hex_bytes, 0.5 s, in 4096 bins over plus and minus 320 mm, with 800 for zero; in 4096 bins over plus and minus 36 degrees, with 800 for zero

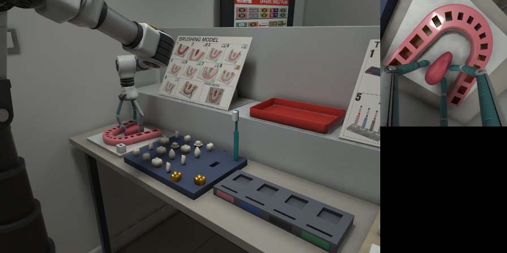R -278 454 1181, -1 100 0, -79 0 62, 50, tips 0 -50 200, 18 11 199, -19 11 200. Base. Camera 466, -1 36 93, 100 3 0

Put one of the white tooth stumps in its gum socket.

801803746800806771B3A8008537FE8308168047D481A800800800800
